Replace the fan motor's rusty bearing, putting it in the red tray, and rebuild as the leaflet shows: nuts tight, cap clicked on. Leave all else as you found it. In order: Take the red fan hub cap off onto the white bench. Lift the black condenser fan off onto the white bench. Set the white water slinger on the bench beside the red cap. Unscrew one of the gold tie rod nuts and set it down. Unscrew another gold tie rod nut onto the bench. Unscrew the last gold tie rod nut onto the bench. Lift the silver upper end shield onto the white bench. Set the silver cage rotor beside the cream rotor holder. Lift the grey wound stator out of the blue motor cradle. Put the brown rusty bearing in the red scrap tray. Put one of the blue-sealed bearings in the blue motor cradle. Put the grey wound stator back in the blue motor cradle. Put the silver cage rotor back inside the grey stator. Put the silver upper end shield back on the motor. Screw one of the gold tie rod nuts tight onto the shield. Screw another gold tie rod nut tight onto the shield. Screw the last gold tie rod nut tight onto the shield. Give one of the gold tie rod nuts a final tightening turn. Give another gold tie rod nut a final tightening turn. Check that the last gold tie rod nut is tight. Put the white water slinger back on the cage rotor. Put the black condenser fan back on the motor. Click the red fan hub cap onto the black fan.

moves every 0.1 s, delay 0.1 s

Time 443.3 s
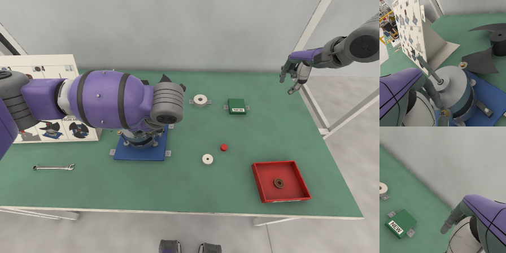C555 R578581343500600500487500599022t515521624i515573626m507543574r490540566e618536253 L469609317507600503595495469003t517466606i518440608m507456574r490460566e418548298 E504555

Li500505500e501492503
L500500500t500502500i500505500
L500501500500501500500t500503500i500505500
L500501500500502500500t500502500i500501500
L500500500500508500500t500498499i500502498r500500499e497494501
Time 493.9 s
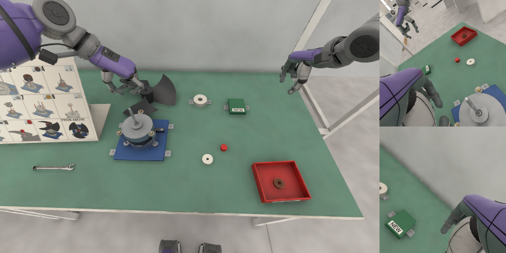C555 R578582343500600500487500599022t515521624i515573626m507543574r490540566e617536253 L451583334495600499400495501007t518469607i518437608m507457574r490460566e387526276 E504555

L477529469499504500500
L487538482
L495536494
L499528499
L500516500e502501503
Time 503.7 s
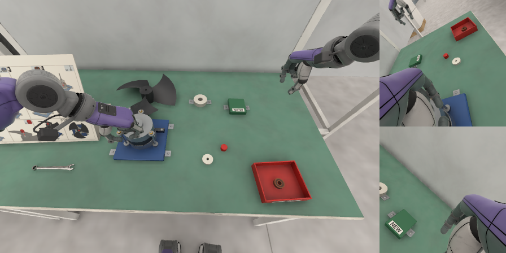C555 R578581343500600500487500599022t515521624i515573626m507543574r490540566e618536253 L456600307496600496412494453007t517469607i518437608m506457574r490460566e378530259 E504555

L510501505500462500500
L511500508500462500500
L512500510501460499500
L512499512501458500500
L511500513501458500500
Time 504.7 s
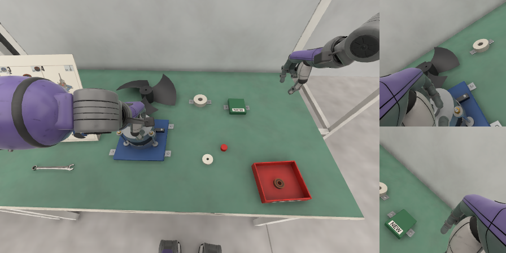C555 R578581343500600500487500599022t515521624i515573626m507543574r490540566e618536253 L466600316503600495509495400007t517469607i518437608m506457574r490460566e392540280 E504555

hold
hold
L500501500500499500500
L501505502500497500500
L503509503500495500500
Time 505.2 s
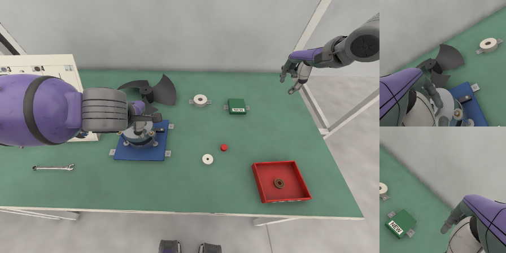C555 R578581343500600500487500599022t515521624i515573626m507543574r490540566e618536253 L466601316503600495514495401007t517469607i518437608m506457574r490460566e394542282 E504555

L505513504500494500500
L505516505500492500500
L504515504500493500500
L503511503500496500500
L501509501
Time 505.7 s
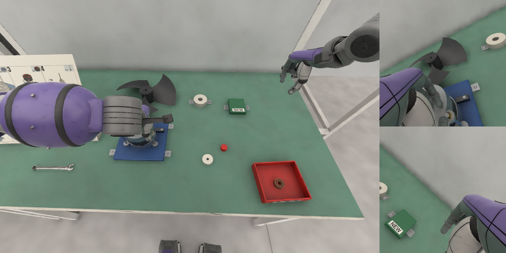C555 R578581343500600500487500599022t515521624i515573626m507543574r490540566e618536253 L469608318503600495525495403007t517469607i518437608m506457574r490460566e399547285 E504555

L500508500
hold
hold
hold
Lt500495500i500505500
hold
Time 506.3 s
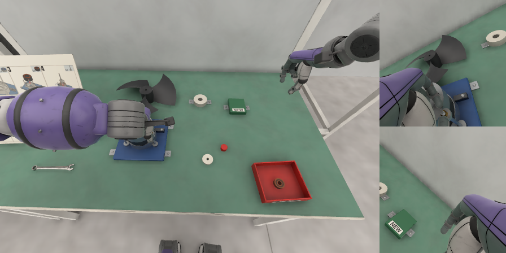C555 R578581343500600500487500599022t515521624i515573626m507543574r490540566e618536253 L469610318503600495525495403003t517467607i518440608m506457574r490460566e399548285 E504555

Li501506500
Lt500499500i501506500
Lt500503500i501506500
L500501501500501500500t500502499i500501499
L500501500t500497498i500503497r500500499
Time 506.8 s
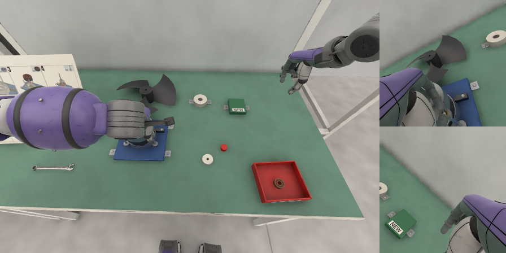C555 R578581343500600500487500599022t515521624i515573626m507543574r490540566e618536253 L469610318503600496525495403001t517467606i519446609m506457574r490460566e399548285 E504555

Lm500500499
Li501504498m500500498r500500498
Lt501496498i501505497
L500500500500501500500t501495498i501506497m500500498r500499498
L500500500500502500500i501507497m500500498
L500500500500505500500t500494497
L500500500500509500500t501493497i502508496m500500498r500500499
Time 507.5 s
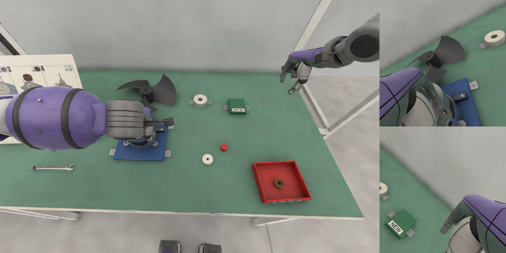C555 R578581343500600500487500599022t515521624i515573626m507543574r490540566e618536253 L469610318503600495522495403000t518466606i519445608m506457570r490459563e398547284 E504555

L500501500500511500500e493492496
L501501500500511500500t500492496i501509495r500500499
L501501500500512500500t500491495i501509494r500500499
L500501500500512500500
L500501500500511500500t500489494i502511493m500499499r500500499
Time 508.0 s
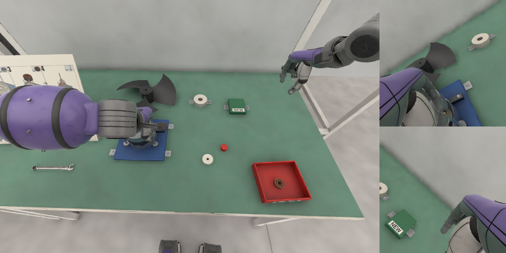C555 R578581343500600500487500599022t515521624i515573626m507543574r490540566e618536253 L469610318502600495503495400000t519466607i521445609m506457569r490459561e395544282 E504555

L501501500500511500500
L500501500500511500500
L498501500500512500500t502488493i503513492m500500499r500500499
L498501500500511500500
L499501500500511500500t501486492i503514491m500500499r500499499
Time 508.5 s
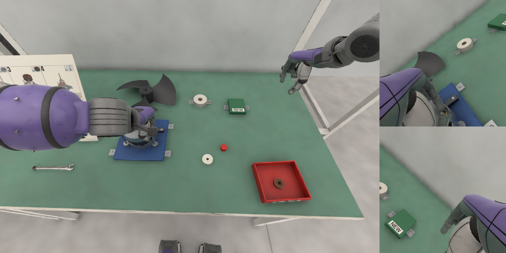C555 R578581343500600500487500599022t515521624i515573626m507543574r490540566e618536253 L469609319501600495482495402001t518466607i519445609m506456567r490459560e392542279 E504555

L499501500500511500500
L499501500500511500500t500485491i503515490m500500499
L499501500500511500500
L499501500500511500500t500484490i503516489m500500499r500500499
L500501500500510500500
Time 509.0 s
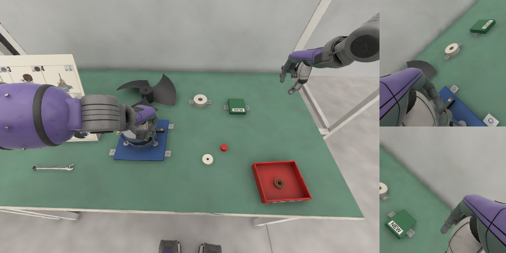C555 R578581343500600500487500599022t515521624i515573626m507543574r490540566e618536253 L469609319500600495463495407001t519466607i519445609m506456566r490458559e389540276 E504555

L500501499500508500500t500483490i503517488m500500499
hold
Lt500482489i504518487m500500499r500500499
hold
Lt500481488i504519486m500500499
hold
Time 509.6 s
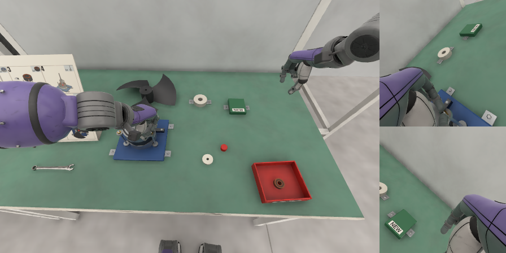C555 R578581343500600500487500599022t515521624i515573626m507543574r490540566e618536253 L469609319500600495454496411001t519466607i519445609m506456564r490458557e389539276 E504555

Lt500487493i503513492
Lt500498499i500503499
Lt500501500i500499500m500500501
Lt500502500i500498500
Lt500503500i500497500
L500500500t500503500i499497500
Lt500504500i499493500m500500503r500501503
Lt499501500i499494499m500501505r500501505
Li500497499m500500506r500501506
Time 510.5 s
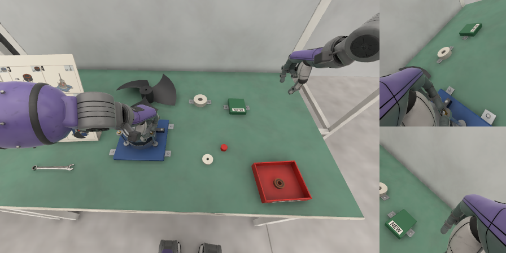C555 R578581343500600500487500599022t515521624i515573626m507543574r490540566e618536253 L469610319500600495455495411008t519470606i518438608m506456567r490459559e389539276 E504555

Lt499499500m500500505r500501505
Lm500501503
Lm500500502r500500502
Lm500500502
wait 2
L500492500t499505500i499496500
